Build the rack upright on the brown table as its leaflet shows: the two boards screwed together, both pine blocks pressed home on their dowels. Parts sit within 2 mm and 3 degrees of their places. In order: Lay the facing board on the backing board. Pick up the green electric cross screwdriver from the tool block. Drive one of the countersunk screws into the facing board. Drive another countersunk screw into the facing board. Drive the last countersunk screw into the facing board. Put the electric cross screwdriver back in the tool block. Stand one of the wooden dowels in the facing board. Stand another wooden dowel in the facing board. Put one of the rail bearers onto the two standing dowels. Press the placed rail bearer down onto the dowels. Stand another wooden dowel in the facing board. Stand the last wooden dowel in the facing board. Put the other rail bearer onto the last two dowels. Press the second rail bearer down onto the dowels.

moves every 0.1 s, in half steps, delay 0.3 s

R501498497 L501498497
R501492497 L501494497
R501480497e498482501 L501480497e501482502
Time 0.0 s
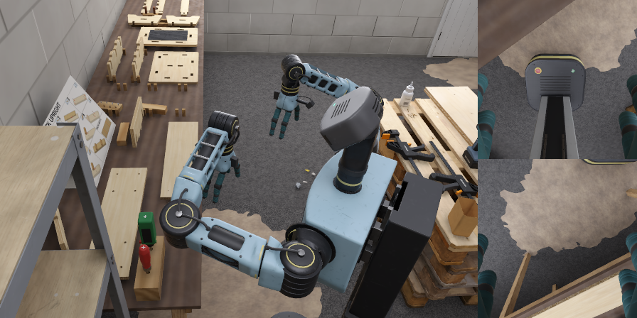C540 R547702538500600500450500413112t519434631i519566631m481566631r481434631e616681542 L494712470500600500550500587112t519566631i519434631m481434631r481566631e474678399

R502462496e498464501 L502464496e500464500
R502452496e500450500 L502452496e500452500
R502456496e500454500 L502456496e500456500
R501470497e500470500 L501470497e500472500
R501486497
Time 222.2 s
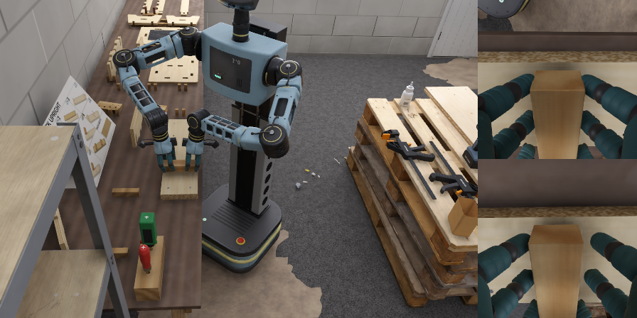C540 R440761547515599501493500600046t518472632i519534632m481531631r481472632e395687611 L462762548485599499507500400033t519525630i519475631m481476631r481525631e537700511

Ri500494499m500494499
Ri500494499m500499499
Ri500494499
Rt500502499i500499500m500498499
Rt500513496i500484495m500481494r500518494
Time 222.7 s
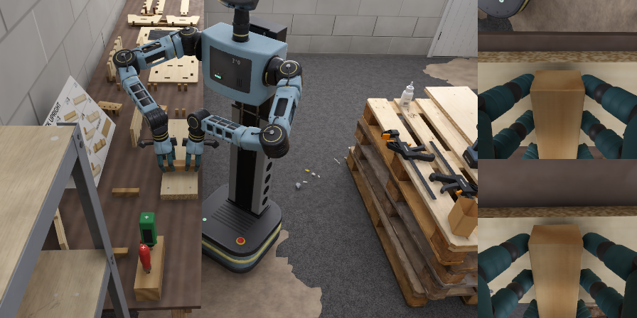C540 R440761547515599501493500600039t518472632i519527631m481526632r481472632e395687611 L462762548485599499506500400033t519525630i519475631m481476631r481525631e537700511

Rt500524491i500468486m500466485r500534485
Rt500531487i500458476m500457476r500544476
hold
Rt500529488i500459477r500542477
R501498502
R501504502 L501504502
R502508503 L501508502
R502514503 L501514502e496500501
R504520502 L501520502
R504524502e506506491 L499522503
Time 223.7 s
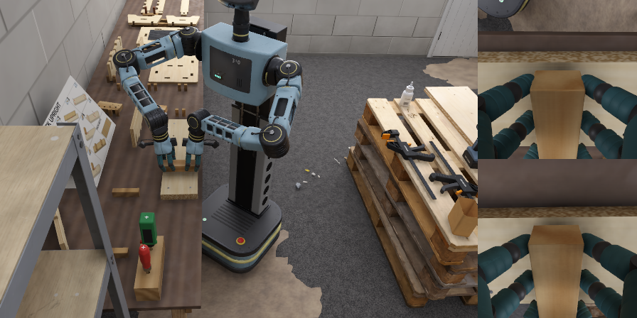C540 R440762547515599501493500600033t518475630i519524630m481524631r481475631e395687611 L462762548485599499506500400033t519525630i519475631m481476631r481525631e537700511

R504526502 L498524501
R504528502 L498528501
R504530502 L498530501
R504528502
hold
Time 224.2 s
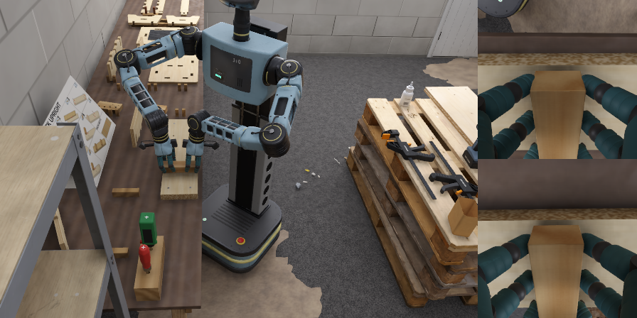C540 R440764547515599500493501600033t518475630i519524630m481524630r481475630e395688610 L462764548484599499507500400033t519525630i519476631m481476631r481525631e536700512

hold
R504528502 L498528501
R504530502 L498532501
R504530502
R504526502501500502500
R504514502501500509500 L497530499501500502500
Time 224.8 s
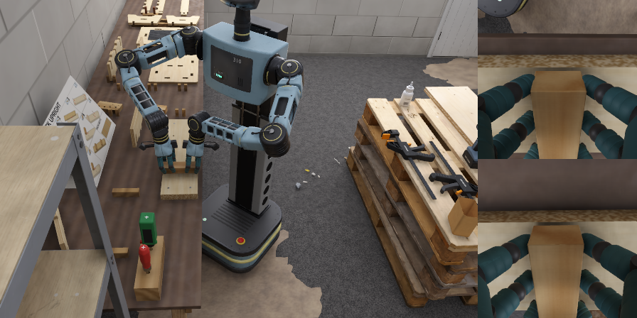C540 R440765547515599500493501600033t518475630i519524630m481524630r481475630e396688610 L462765548484599498507500400033t519525630i519476630m481477630r481526631e536700512

R504502502501500519500 L498532501502500506500
R504500502500500517500
R504504502498500508500 L498530501502500499500
R504518502500500490500 L497516499501500484500
R502532503501500477500 L497502499502500472500
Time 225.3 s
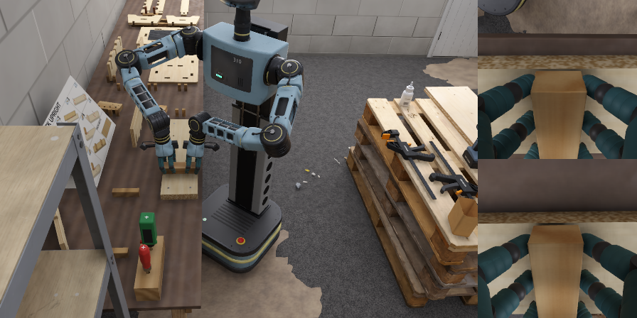C540 R440765547508600501493500600033t518475630i519524630m481524630r481475630e396687608 L462766548481598499507500400033t519525630i519476630m481477630r481526631e538701512

R502534503502500479500 L497500499502500474500
R504530502502500492500 L498502501501500487500
R505514504501500512500 L500518500501500509500
R507500503498500526500 L500532500499500523500
R507498503499500523500 L500534500499500520500
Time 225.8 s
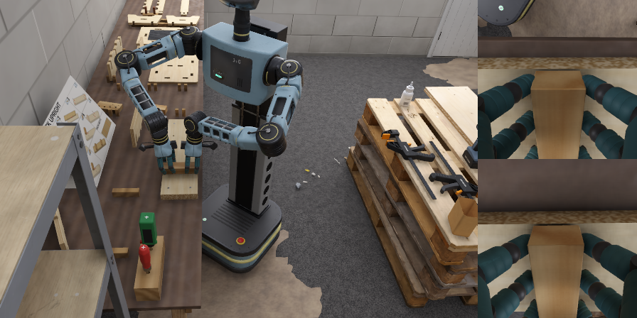C540 R440765547518598501493501600033t518475630i519524630m481524630r481475630e395689610 L462765548492600499506500400033t519525630i519476630m481477630r481526631e533700513

R504502502 L500530500500500507500
R504516502502500492500 L497514499503498486500
R502532503501500477500 L497500499502498472500
R502534503501500477500 L498498501502500474500
L498498501501500484500
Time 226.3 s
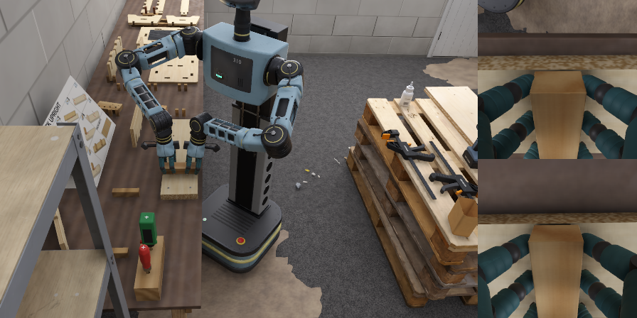C540 R440765547508600500493500600033t518475630i519524631m481524630r481475630e396688608 L462766548481598499506500400033t519525630i519476630m481476630r481525631e537701512

hold
hold
hold
R507514503500500514500 L500518500500500510500
R507502503501500526500 L500534500499500523500
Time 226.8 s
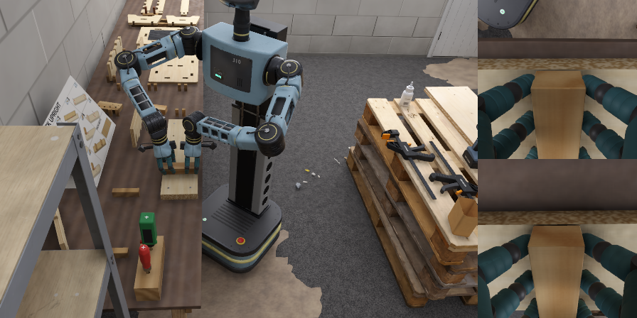C540 R440766547518598501493501600033t518475630i519524630m481524630r481475630e395689611 L462765548492600500507500400033t519525630i519476631m481477630r481525631e533700513

R507500503500500524500 L500536500499500523500
R504504502 L500530500500500507500
R504520502502500492500 L497516499501498487500
R504534502501500477500 L497502499502498472500
R502536503501500477500 L498498501502500474500
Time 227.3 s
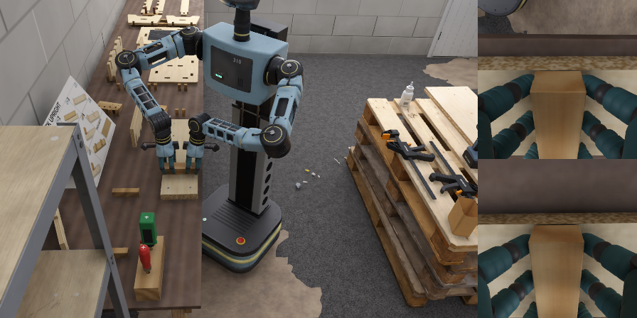C540 R440765547507600501493500600033t518475630i519524631m481524630r481475630e396688608 L462766548481598499506500400033t519525630i519476630m481476630r481525631e538701512

R504532502500500490500 L498502501
R505516504501500512500 L500518500500500507500
R507502503499500527500 L500532500499500523500e529510497
R507500503500500524500 L500534500499500520500
R504504502499500513500 L500530500500500507500
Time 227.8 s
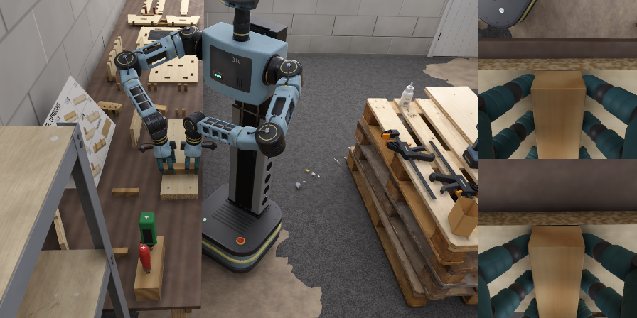C540 R440766547516599501493501600033t518475630i519524630m481524630r481475630e396689610 L462766548490600499507500400033t519525630i519476631m481477630r481526630e534701513

R504518502500500490500 L497514499503498486500
R502532503501500477500 L497500499502498472500
R502534503502500479500 L498498501502500474500
R504530502502500492500 L498502501501500487500
R505516504501500512500 L500516500500500507500
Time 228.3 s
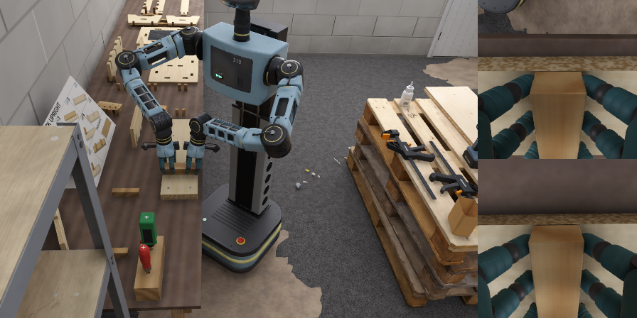C540 R440766547511599500493500600033t518475630i519524631m481524630r481475630e396689609 L462766548485599499507500400033t519525630i519476630m481476630r481525630e535700512

R505502504500500524500 L500530500499500523500
R505500504500500524500 L500532500499500520500
R504502502499500513500 L500530500500500507500
R504518502502500492500 L497514499501500487500
R502532503501500477500 L497500499502498472500
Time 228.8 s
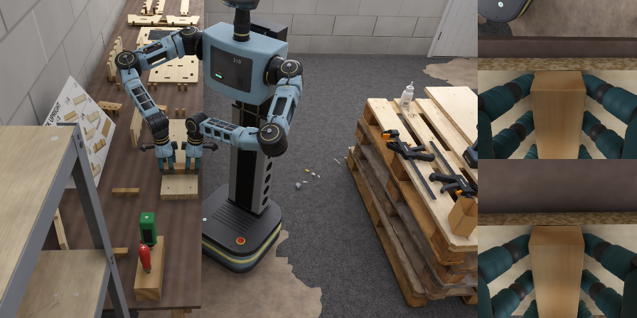C540 R440766547510600501492500600033t518475630i519524631m481524630r481475630e396688608 L462766548483599499507500400033t519525630i519476630m481476630r481525630e537701512

R502534503502500479500 L498498501502500474500
Re501512504 L498498501501500484500
R502500499500500500500 L501500497500500500500
hold
hold
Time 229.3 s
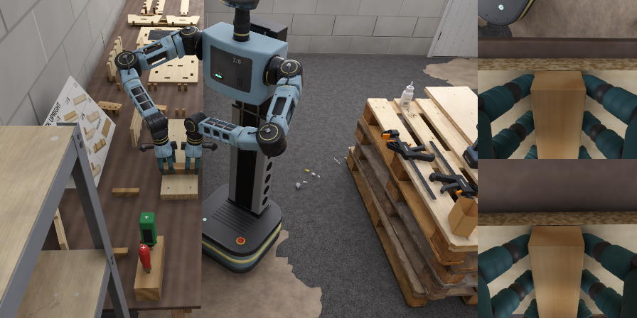C540 R440766547518598501493500600033t518475630i519524630m481524630r481475630e396690610 L462766548492600499507500400033t519525630i519476631m481477630r481525630e533700513

R502502499 L500502500
hold
hold
R503502501498500508500 L500514500499500503500
R505504504498502521500 L498530501499498513500
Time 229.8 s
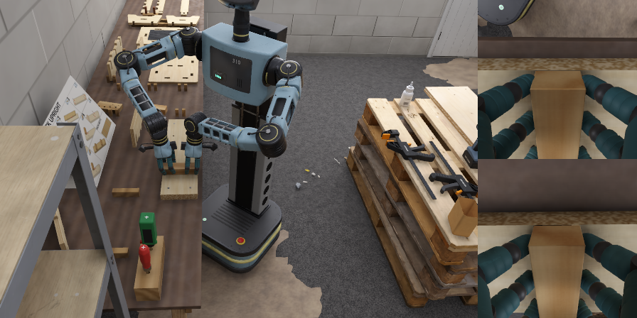C540 R440766546517599501493500600033t518475630i519524630m481524630r481475630e396689610 L462766548490599499507500400033t519525630i519476631m481476630r481525630e534700512

R507504503499502523500 L498534501497498514500
L498534501
R504516502501500497500 L497522499502500492500
R503532501501500480500 L497508499503500476500
R501536502501500477500 L496502501503500473500
hold
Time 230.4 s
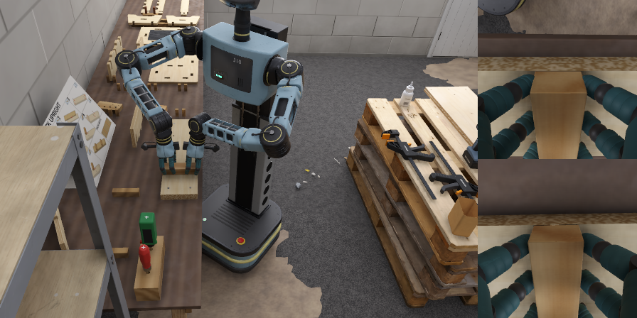C540 R440766547508600500493500600033t518475630i519524631m481524630r481475630e396688608 L462767548483598498507499400033t519525630i519476630m481476630r481525630e536701512

R499502498500500500500 L499502498500500500500
hold
hold
hold
hold
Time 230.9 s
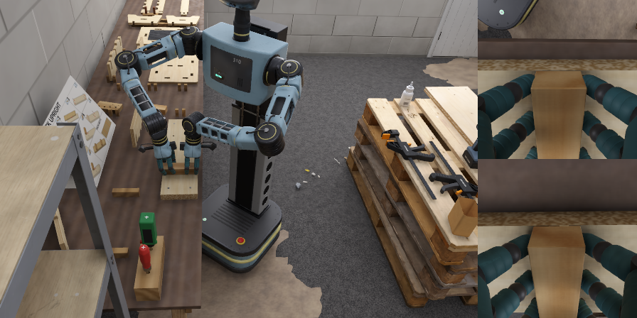C540 R440766546517599501493501600033t518475630i519524630m481524630r481475630e396689610 L462766548491600499507500400033t519525630i519476630m481477630r481526630e533700512

R503504501499500513500 L499518498500500507500
R504504502499502523500 L500532500499498516500
R506504501499502523500 L500534500499498516500
R504508502500500510500 L499530498501498504500
R503522501502500492500 L497518499503500486500
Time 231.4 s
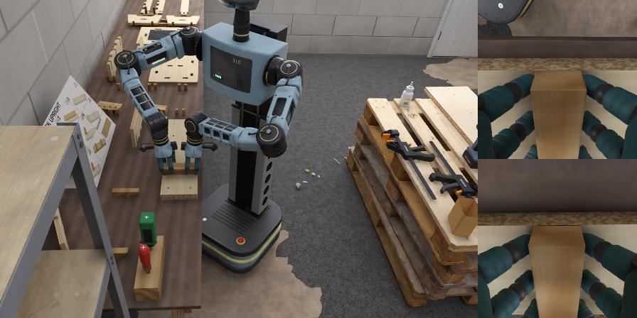C540 R440766546511599500493501600033t518475630i519524631m481524630r481475630e396688608 L462767548485599499507500400033t519525630i519476630m481477630r481526630e536701512

R503534501503500476500 L497504499502500472500
R501536502502500479500 L497502499502500474500
R504532502500500490500 L497506499501500487500
R501500497501500502500 L501502497501500502500
R501500497
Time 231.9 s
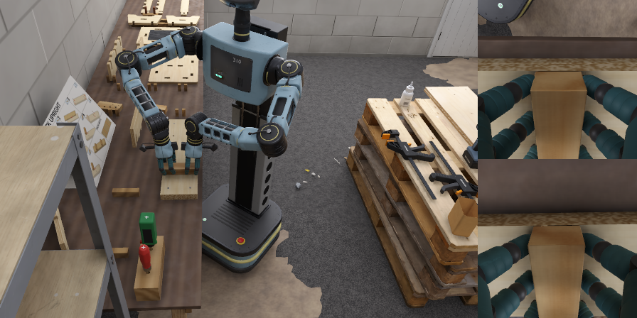C540 R440766546517598501493501600033t518475630i519524630m481525630r481476630e396689610 L462766548492600499507500400033t519525630i519476630m481477630r481526630e532700513

R501502497 L501502497500500500500
hold
hold
R501502502498500501500t500523491i500465483m500464483r500534484 L503500501499498503500t500476491i500535483m500534484r500465484
R502502503498500504500t500509498i500485496m500485496r500514496 L504500502498498508500t500490498i500514496m500514496r500485496
